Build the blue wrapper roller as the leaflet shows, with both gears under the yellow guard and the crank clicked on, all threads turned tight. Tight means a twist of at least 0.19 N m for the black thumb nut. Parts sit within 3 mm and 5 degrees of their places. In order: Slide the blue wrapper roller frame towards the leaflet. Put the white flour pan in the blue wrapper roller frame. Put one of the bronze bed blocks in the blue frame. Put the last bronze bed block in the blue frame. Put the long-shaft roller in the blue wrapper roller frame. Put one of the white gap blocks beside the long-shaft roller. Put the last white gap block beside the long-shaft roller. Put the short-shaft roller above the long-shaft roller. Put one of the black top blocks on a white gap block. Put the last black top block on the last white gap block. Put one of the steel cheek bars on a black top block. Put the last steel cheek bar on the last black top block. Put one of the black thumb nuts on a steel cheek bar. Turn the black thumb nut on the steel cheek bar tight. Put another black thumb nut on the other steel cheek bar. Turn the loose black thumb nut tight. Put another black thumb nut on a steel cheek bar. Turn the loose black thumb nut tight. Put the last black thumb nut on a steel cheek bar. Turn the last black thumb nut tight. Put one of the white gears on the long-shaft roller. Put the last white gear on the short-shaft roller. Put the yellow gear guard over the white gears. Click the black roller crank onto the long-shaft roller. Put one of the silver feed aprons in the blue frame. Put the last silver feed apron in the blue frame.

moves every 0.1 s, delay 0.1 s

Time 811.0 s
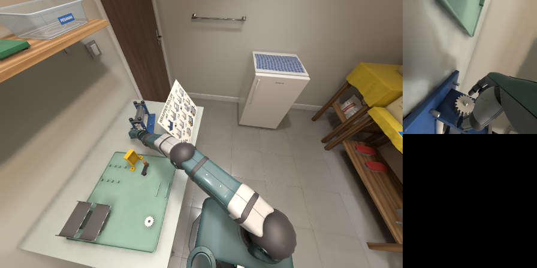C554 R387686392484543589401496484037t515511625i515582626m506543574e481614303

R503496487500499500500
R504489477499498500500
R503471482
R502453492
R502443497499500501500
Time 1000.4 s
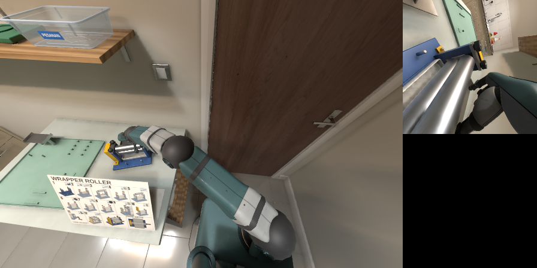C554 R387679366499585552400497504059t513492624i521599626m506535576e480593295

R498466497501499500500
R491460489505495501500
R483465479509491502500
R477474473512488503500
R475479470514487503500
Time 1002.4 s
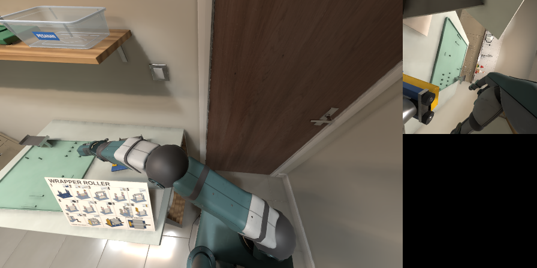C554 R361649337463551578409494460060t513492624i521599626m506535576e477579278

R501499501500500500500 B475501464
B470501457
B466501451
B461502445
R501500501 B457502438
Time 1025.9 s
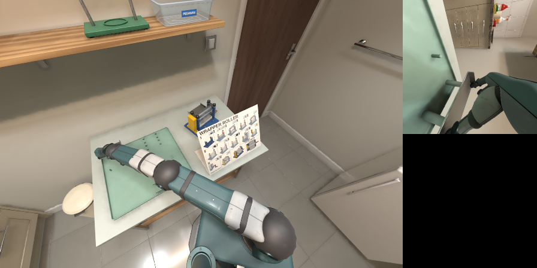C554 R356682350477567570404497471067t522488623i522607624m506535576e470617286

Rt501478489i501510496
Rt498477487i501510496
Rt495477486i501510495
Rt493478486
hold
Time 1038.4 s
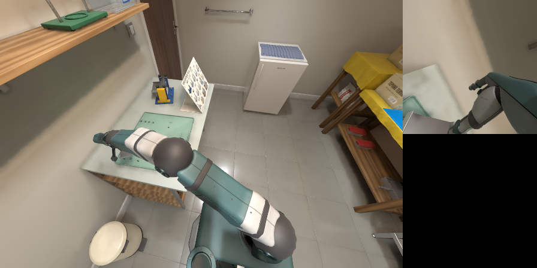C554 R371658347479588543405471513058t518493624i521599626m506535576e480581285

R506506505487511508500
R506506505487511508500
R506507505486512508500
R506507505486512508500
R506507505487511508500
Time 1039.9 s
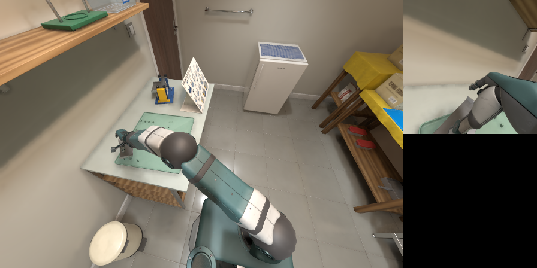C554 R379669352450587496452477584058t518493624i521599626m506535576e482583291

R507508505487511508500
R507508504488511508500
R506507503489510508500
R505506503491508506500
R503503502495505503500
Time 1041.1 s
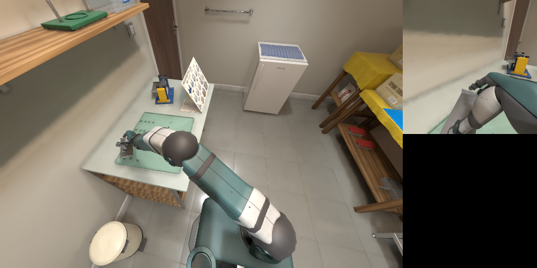C554 R382674354435575488475493596058t518493624i521599626m506535576e483585293

R502520499501502506500
R502523499501501505500
R501518500
R500510500
hold
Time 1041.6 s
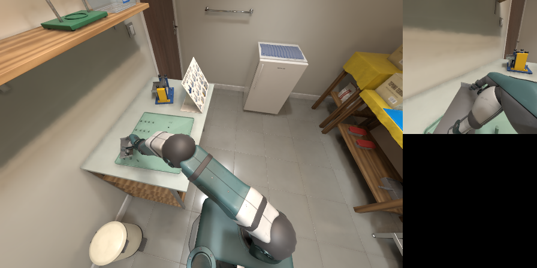C554 R383682354431571490476491597058t518493624i521599626m506535576e481590294

hold
hold
Rt500488496i501513495
Rt500487496
Ri501513495
R501500499t501485494
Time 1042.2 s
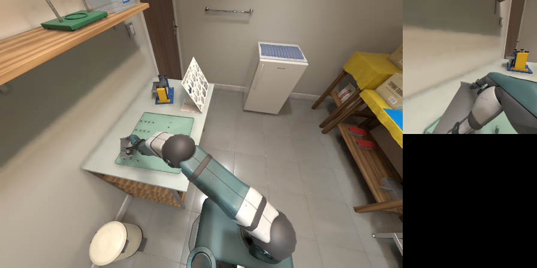C554 R382682354431571490477490597065t518489623i521604625m506535576e481591294

Rt501480490i501510496
Rt502478489
Rt503476487i501510496
Rt505476487i500510496
R500500497499500500500t506477487
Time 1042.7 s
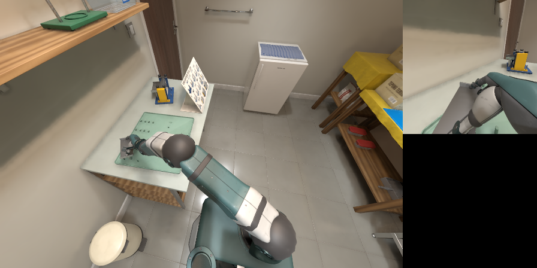C554 R383682355430571491477490597067t518486623i523601626m506535576e481591294

hold
hold
hold
R497498498497500497500
R495496500494500494500
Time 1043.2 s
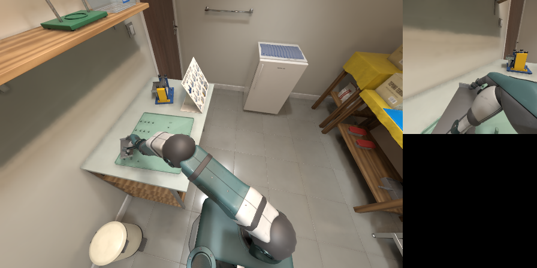C554 R383682355430571491477490597067t521484622i523600626m506535576e481591294

R494495501493500493500
R494495500494500493500
R496496499496500495500
hold
hold
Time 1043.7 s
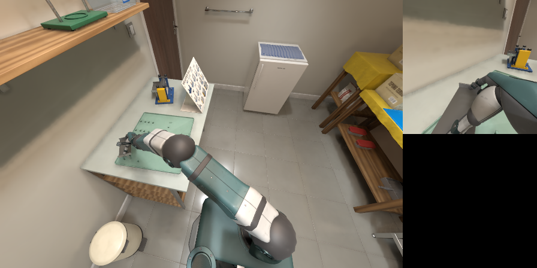C554 R381681356438577485476500597068t521484622i522599626m506535576e481591294

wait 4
R499499498
R499499499
R499498499
R499498499
R499497499
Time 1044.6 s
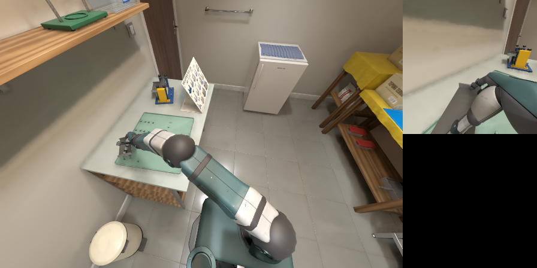C554 R381681357438577485477500597068t521484621i522599626m506535576e481592295

R499496499
R500494499
R500494498
R500494498
R500494499
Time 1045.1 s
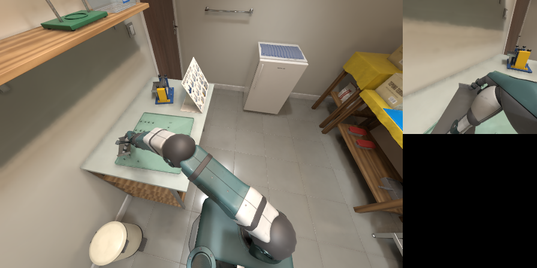C554 R381679357438577485477500597068t522483621i522598626m506535576e481591294

R500493499
R500493499
R499492498
R500491499
R500491499
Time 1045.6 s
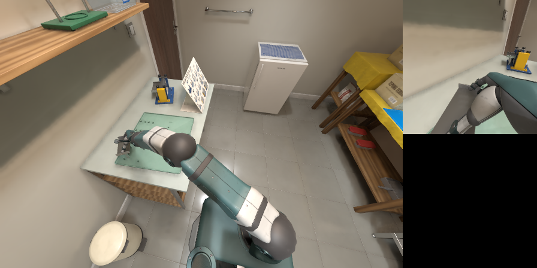C554 R380676357438577485477500597069t523482621i522597627m506535576e482589294

R501490500
R500490500
R500491500
hold
hold
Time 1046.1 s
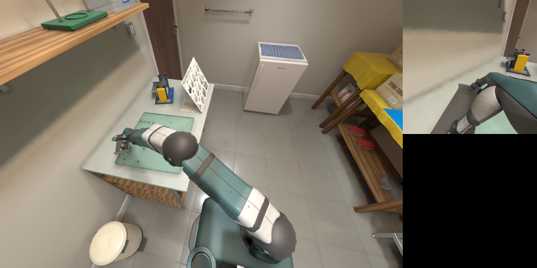C554 R380671357438577485477500597069t523482621i522597627m506535576e483586293

hold
hold
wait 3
R517499500500502500500
R534500500500503501500
R547499501501504501500
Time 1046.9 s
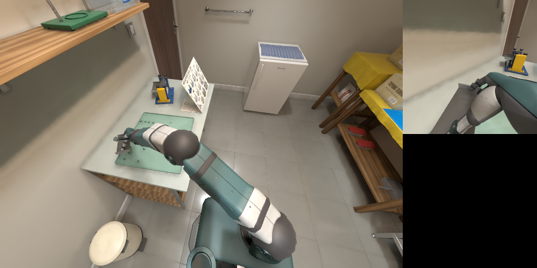C554 R385671357438577486478500598069t523482620i522597627m506535576e484584293

R552500501501505500500
R555501502501505500500
R556501501501506500500
R556500501500506500500
R556500501500507500500
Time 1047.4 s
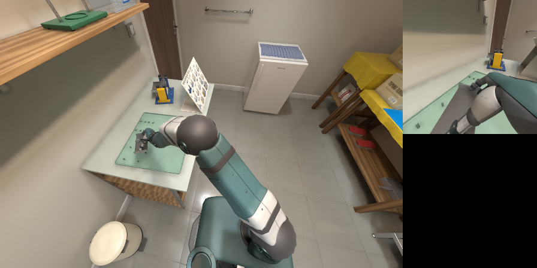C554 R412672358435576493487498599069t523482620i522597627m506535576e494570293

R555501502501507500500
R556501502501507500500
R556501502501507500500
R556501502501508500500
R553504502500508500500
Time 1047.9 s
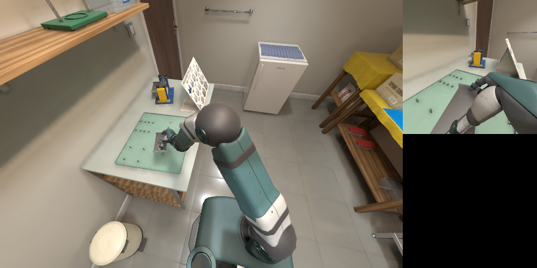C554 R441672359435576503500496600069t523481620i522596627m506535576e506561294

R548508502500508500500
R532516501
R514522501
R504517501
R501506501500500500500
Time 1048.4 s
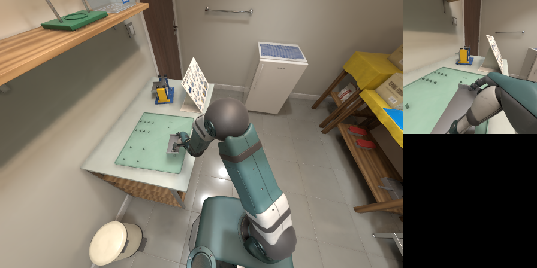C554 R457680360435576509509496600069t523481620i522596627m506535576e511561298

hold
hold
R500500500
hold
hold
hold
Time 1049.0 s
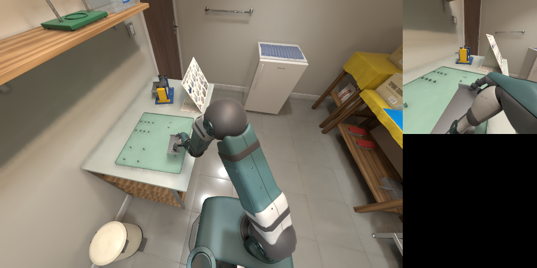C554 R457680360435576509509496599069t523481620i522596627m506535576e510562299

hold
hold
R500500499
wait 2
R500499500
hold
R500501500
R500505500
R500508500
R500509500
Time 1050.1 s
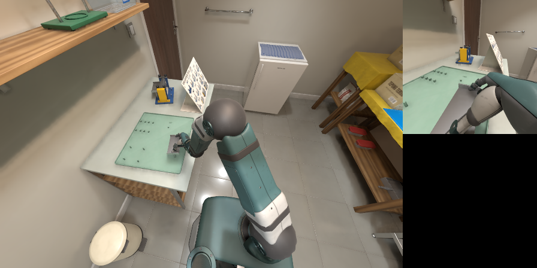C554 R457681360435576509509496600069t523481620i522596627m506535576e510563299

R500507499
hold
hold
R500501500
hold
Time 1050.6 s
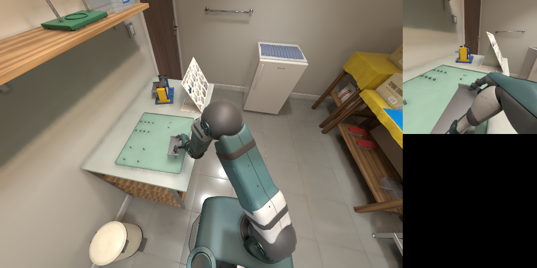C554 R457684360435576509509495599069t524481620i522596627m506535576e509565301

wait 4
R500500500
hold
hold
R499500500t495499500i500506499
Rt492505502i500501500
Ri500500501
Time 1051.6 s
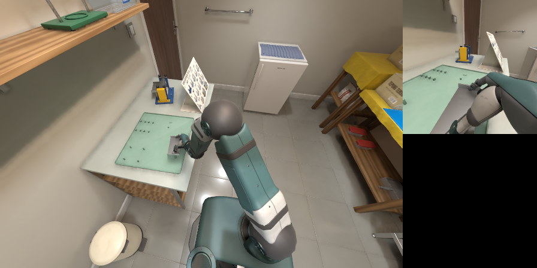C554 R457684360435576509509495600069t522482621i522597627m506535576e509565301

Ri500501500
Rt497503501i500503499
Rt496503501i500503499
Rt495503501
Rt495504501
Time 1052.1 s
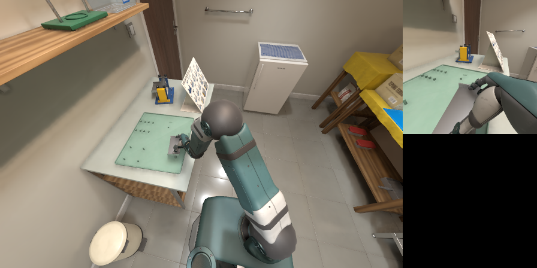C554 R457684360435576509509496600066t517485622i522598626m506535576e509565301

Rt495504501i500499501
Rt495504501i500495502
Rt495504501i500498501
Rt494504501i500501500
hold
R501501501t494505501
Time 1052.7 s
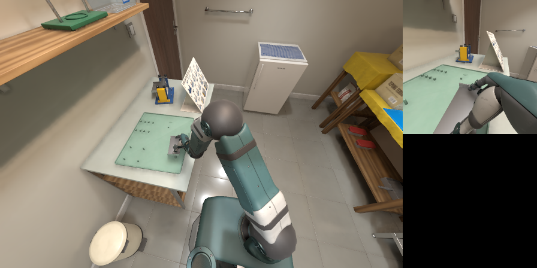C554 R457683360435576508509497600065t515486622i522597627m506535576e509565300

R502500501
Rt494505501
hold
hold
Rt507510502i499503499
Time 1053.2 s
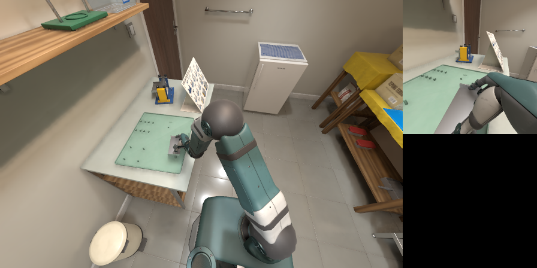C554 R457683360435576509509497600064t513487623i522599627m506535576e509564300

Rt511510502
Rt513509502i499502499
Rt507504501i499502499
Rt498502500i499503498
Rt494501500i499505498
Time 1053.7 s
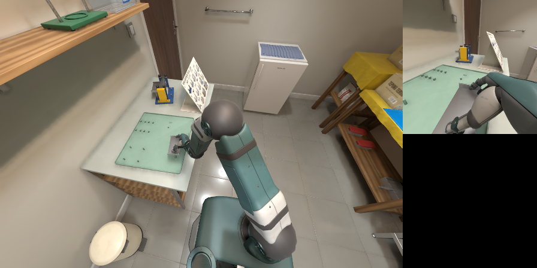C554 R457683360435576509509496600055t526497625i521600626m506535576e509565300

Rt494501500i499505498
Ri500505499
Rt497500500i501503500
R500500501t496500500i501498502
Ri502498501
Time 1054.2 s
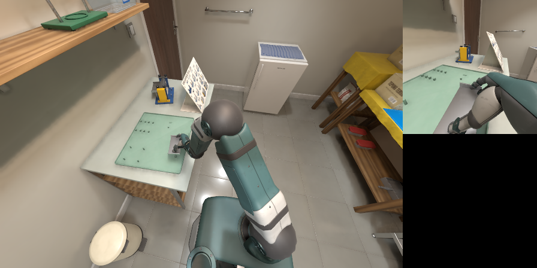C554 R457683360435576509509496600055t521499625i520603625m506535576e509565300

Rt496500500i502497501
Ri501499500
R501499500i499500500
hold
R500499500
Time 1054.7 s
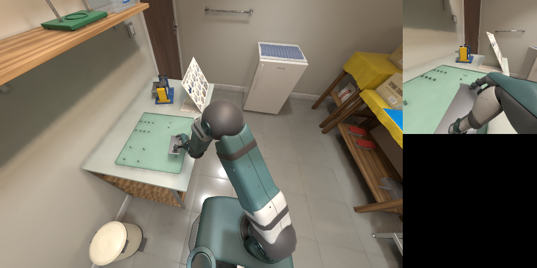C554 R457683360435576509509496600054t519498625i522600626m506535576e509564300

Rt499500500
Rt501500500
Rt503500500
Rt502500500
Rt501499500
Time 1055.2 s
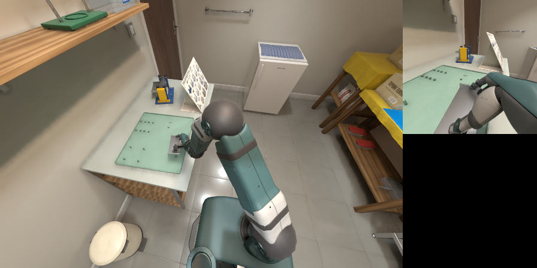C554 R457683360435576509509496600054t520498625i521601626m506535576e509564300

Rt499497500
Rt498496500
hold
hold
hold
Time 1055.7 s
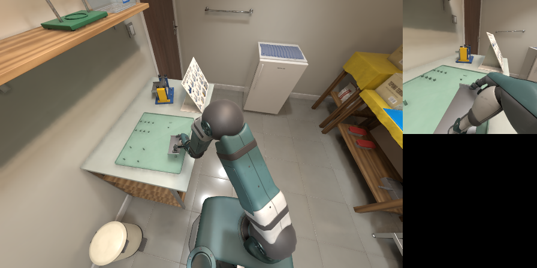C554 R457683360435576509509496600058t518494625i521601626m506535576e509564300

hold
hold
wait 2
R498483500501499499500
R494468499501497498500
R484470495503492495500
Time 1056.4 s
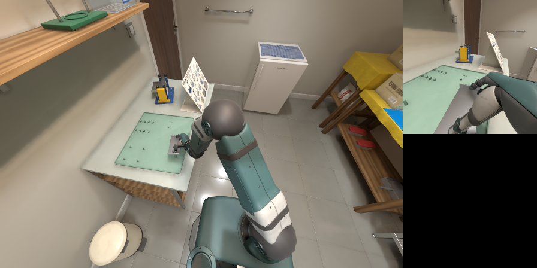C554 R457681360436576509508495600058t518494625i521601626m506535576e510563299

R474483493505487491500
R467491493507485489500
R465493493507484489500
R466493491507484489500
R466493491507484490500
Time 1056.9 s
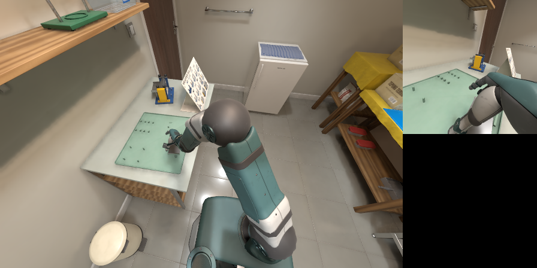C554 R444671357446584504486486598058t518494625i521601626m506535576e509558292

R465493491508484490500
R465493491508484490500
R466493491508484490500
R466493491508485491500
R465493490508484491500
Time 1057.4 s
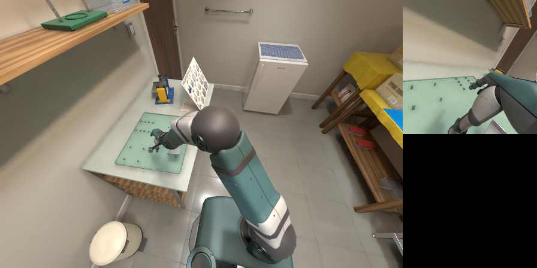C554 R427668353463593503455479587058t518494625i521601626m506535576e503559288

R465493490509484491500
R466493490509484491500
R466494490509484491500
R466493490509485492500
R466494490509485492500
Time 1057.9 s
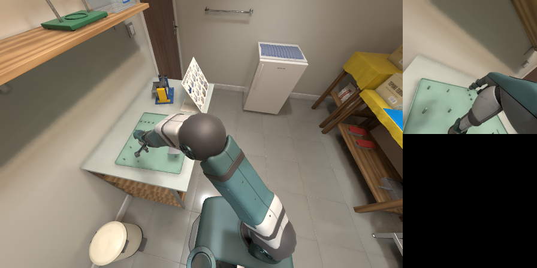C554 R410665348477597510429476567058t518494625i521601626m506535576e497562286

R465493489509484492500
R465494489510484492500
R465493489510484492500
R466494489510484492500
R466494490510484493500
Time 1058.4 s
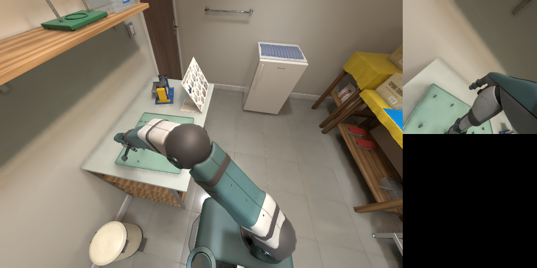C554 R393662343488597522410480540058t518494625i521601626m506535576e489568284

R465494489510484493500
R465494489510484493500
R465494489510484493500
R466494490510484493500
R466494489510485494500
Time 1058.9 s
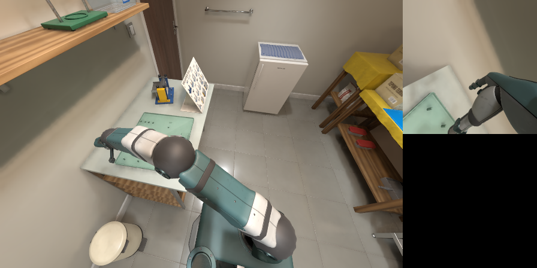C554 R375659339493593537401489509058t518494625i521601626m506535576e480578282

R470495490510486495500
R475496492508489496500
R486497496505494498500
R495499498
hold
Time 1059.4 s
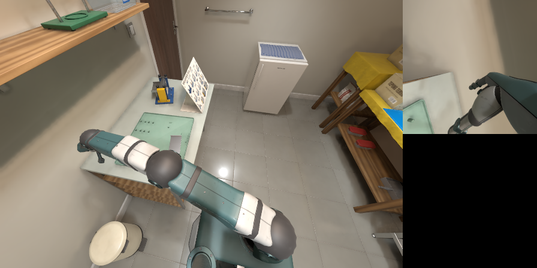C554 R362656335492587548401498487058t518494625i521601626m506535576e473592281

R500500499500500500500
hold
hold
hold
B502500500
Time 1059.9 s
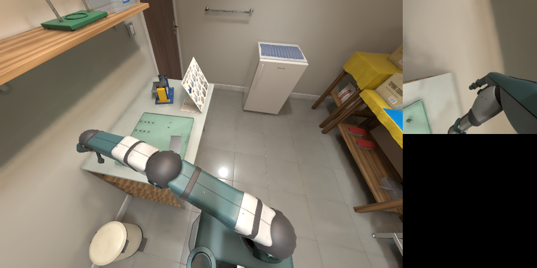C554 R361656335492587548401498486058t518494625i521601626m506535576e473592281

B506500500
B511500500
B516500500
B521500500
B525500500
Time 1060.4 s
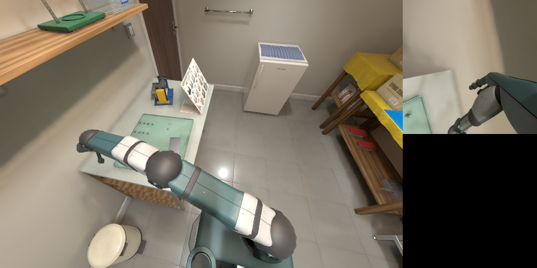C554 R361656335492587548401498486058t518494625i521601626m506535576e473592280

B530500500
B534500500
B538500500
B542500500
B547500500
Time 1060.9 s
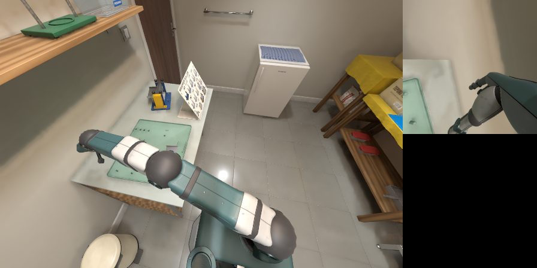C554 R361656335492587548401498486058t518494625i521601626m506535576e472592279

B550500500
B554500500
B557500500
B560500500
B563500499
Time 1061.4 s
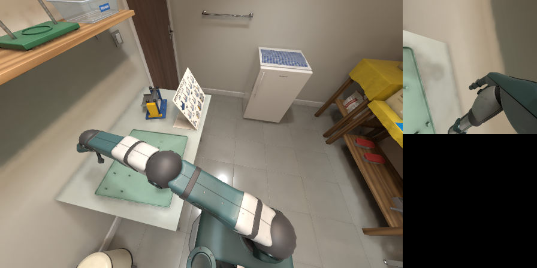C554 R361656335492587548401498486058t518494625i521601626m506535576e472592278

B566500499
B569500500
B571500500
B573500500
B574500500
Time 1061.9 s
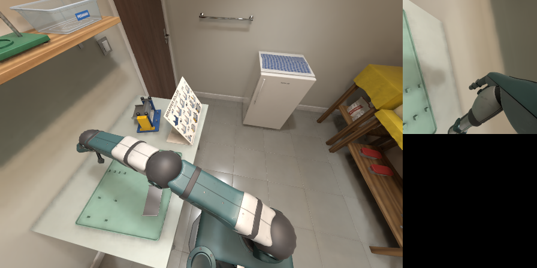C554 R361656335492587548401498486058t518494625i521601626m506535576e472592277

B576500500
B577500499
B578500499
B579500500
B579500500
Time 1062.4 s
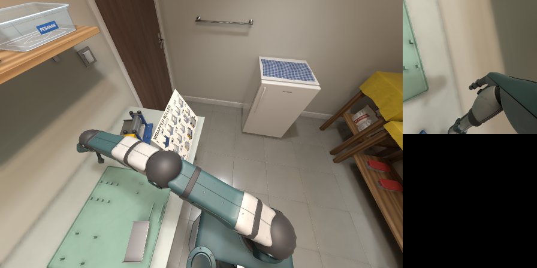C554 R361656335492587548401498486058t518494625i521601626m506535576e472592277

B579500500
B579500500
B578500500
B577500500
B576500499
